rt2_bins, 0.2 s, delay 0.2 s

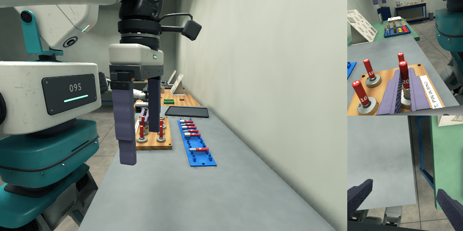R 420 -160 225, 0 0 -100, 0 -100 0, 128. L 236 319 86, 17 -95 -28, -98 -17 -1, 14. Base. Camera 534 -454 367, -18 94 -29, 98 19 2

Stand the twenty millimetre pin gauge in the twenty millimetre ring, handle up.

0 128 128 128 128 128 128 0 128 128 124 128 128 128 241 128 128 128
